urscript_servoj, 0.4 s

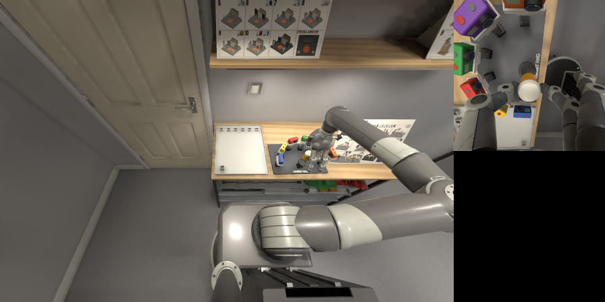R joints 91 75 81 107 132 -96 43, 465 -316 167, -5 1 -100, -100 -1 5, 35, tips 0 -31 175, 30 95 176, 0 28 178, -30 95 177. Torso joints 884. Base. Camera 11 155 901, 55 -1 -84, -1 -100 0
servoj([1.5800, 1.3160, 1.4163, 1.8740, 2.2989, -1.6767, 0.7441])
rq_move(196)
set_thumb([0.000, -0.031, 0.175])
set_index([0.030, 0.095, 0.176])
set_middle([0.000, 0.028, 0.178])
set_ring([-0.030, 0.095, 0.177])
set_torso([0.884])
set_base([0.000, 0.000, 0.0000])

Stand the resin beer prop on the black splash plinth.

servoj([1.5713, 1.3778, 1.3686, 1.8677, 2.1997, -1.6362, 0.7400])
rq_move(221)
set_thumb([0.000, -0.017, 0.171])
set_index([0.030, 0.095, 0.177])
set_middle([0.000, 0.007, 0.171])
set_ring([-0.030, 0.094, 0.177])
set_base([0.000, 0.000, -0.0002])
